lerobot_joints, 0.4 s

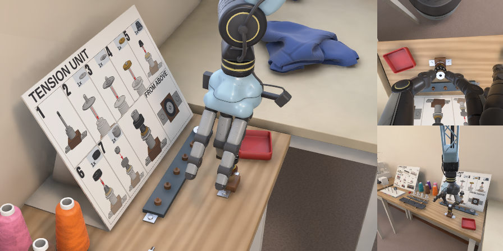R joints 24 33 19 119 159 -30 115, 615 -81 100, 0 0 -100, 26 97 0, 18, tips 0 -21 175, 30 120 161, 0 20 178, -30 120 161. Torso joints 480. Camera 532 808 778, 15 -80 -58, -98 -20 2
{"j1.pos": 23.6, "j2.pos": 33.3, "j3.pos": 18.6, "j4.pos": 119.4, "j5.pos": 159.4, "j6.pos": -30.1, "j7.pos": 115.0, "grip.pos": 12, "thumb_x.pos": 0.0, "thumb_y.pos": -20.9, "thumb_z.pos": 175.0, "index_x.pos": 30.3, "index_y.pos": 120.1, "index_z.pos": 160.7, "middle_x.pos": 0.0, "middle_y.pos": 20.0, "middle_z.pos": 177.7, "ring_x.pos": -30.3, "ring_y.pos": 119.9, "ring_z.pos": 161.3, "t1.pos": 479.6}

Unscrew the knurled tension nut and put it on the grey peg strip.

{"j1.pos": 28.0, "j2.pos": 34.1, "j3.pos": 24.0, "j4.pos": 119.4, "j5.pos": 153.9, "j6.pos": -31.2, "j7.pos": 99.8, "grip.pos": 1, "thumb_x.pos": 0.0, "thumb_y.pos": -12.9, "thumb_z.pos": 172.9, "index_x.pos": 30.3, "index_y.pos": 107.5, "index_z.pos": 169.1, "middle_x.pos": 0.0, "middle_y.pos": 4.7, "middle_z.pos": 172.7, "ring_x.pos": -30.3, "ring_y.pos": 106.6, "ring_z.pos": 170.1, "t1.pos": 479.6}
